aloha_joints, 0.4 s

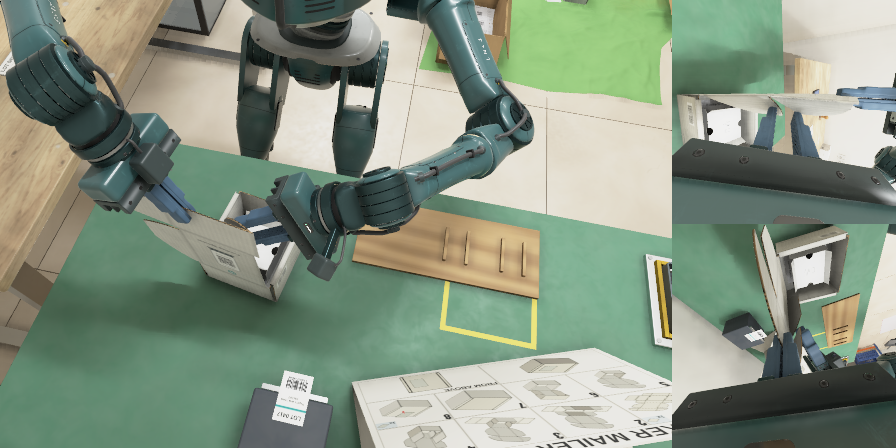R joints 113 11 -106 54 -48 77 -43, 584 -3 278, 5 42 -91, -99 14 1, 1. L joints 66 36 -50 85 106 -66 27, 562 69 217, 16 -85 -51, -24 -53 81, 21. Torso joints 361. Base. Camera 849 246 829, -47 -9 -88, -23 97 3
[1.145, 0.634, -0.872, 1.476, 1.851, -1.148, 0.474, 0.19, 1.977, 0.193, -1.846, 0.936, -0.843, 1.339, -0.748, 0.01, 0.361, 0.000, 0.000, 0.000]

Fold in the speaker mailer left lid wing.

[1.165, 0.588, -0.877, 1.408, 1.844, -1.156, 0.451, 0.19, 1.976, 0.195, -1.846, 0.941, -0.842, 1.334, -0.745, 0.00, 0.361, 0.000, 0.000, 0.000]
